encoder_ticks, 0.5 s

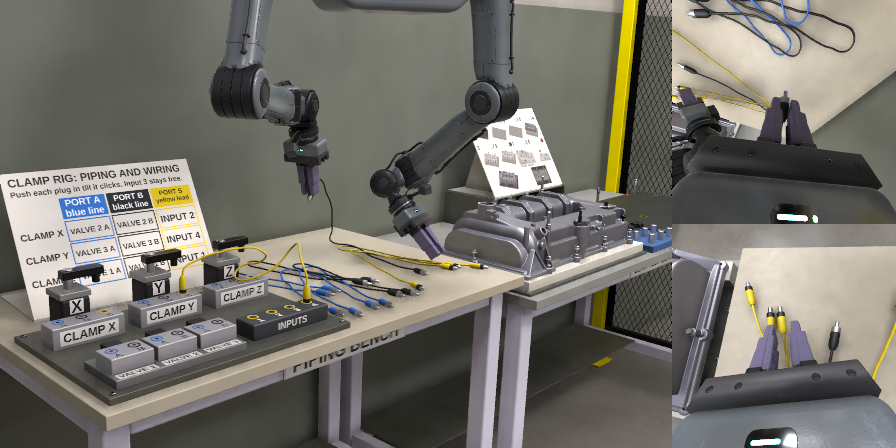R joints -8 8 -24 67 -34 -100 23, 137 -222 42, -55 -42 -72, -61 80 0, 21. L joints -24 16 -32 117 -12 -74 -3, 244 68 193, 16 -18 -97, 77 64 1, 12. Torso joints 772. Base. Camera -1502 719 537, 90 -37 -22, -38 -93 2
1954,2134,1771,2806,1658,906,2307,21,1769,2234,1688,3375,1913,1212,2012,12,772,0,0,2048

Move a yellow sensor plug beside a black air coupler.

1987,2136,1734,2728,1676,950,2310,21,1769,2234,1688,3375,1914,1212,2012,0,772,0,0,2048
